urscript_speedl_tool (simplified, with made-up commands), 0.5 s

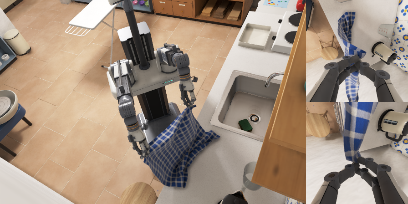R -234 1052 502, 13 85 -51, 84 -37 -40, 0, tips 0 -3 145, 12 9 148, -12 -2 146. L 17 1050 772, 8 88 -46, 65 -40 -65, 0, tips 0 3 145, 12 -4 146, -12 -5 147. Camera 2336, -14 78 61, 98 17 0

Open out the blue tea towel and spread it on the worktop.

right: speedl(in_tool([-0.144, -0.039, -0.143, -0.24, -0.38, 0.14]), a=5)
right: rq_move(255)
right: set_thumb([0.000, 0.000, 0.000])
right: set_index([0.000, 0.000, 0.000])
right: set_middle([0.000, 0.000, 0.000])
left: speedl(in_tool([-0.147, 0.015, -0.133, -0.51, -0.44, 0.06]), a=5)
left: rq_move(255)
left: set_thumb([0.000, 0.000, 0.000])
left: set_index([0.000, 0.000, 0.000])
left: set_middle([0.000, 0.000, 0.000])
